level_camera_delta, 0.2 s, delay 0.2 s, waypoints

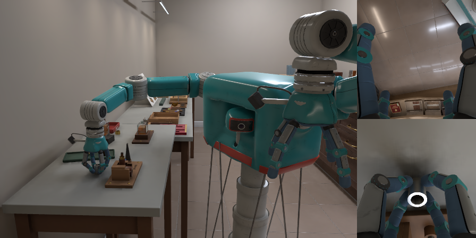R -289 424 955, -1 100 1, 78 0 63, 21, tips 0 -16 122, 17 0 122, 0 18 122, -17 0 122. L 217 195 464, 0 100 0, -46 0 89, 126, tips 0 73 123, 73 0 123, 0 -73 123, -73 0 123. Base. Camera 441, 0 24 97, 100 0 0

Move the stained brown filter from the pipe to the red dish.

R505431496500501500513t500493501i507500501m500506501r493500501 L500499500500500500500 B500500500
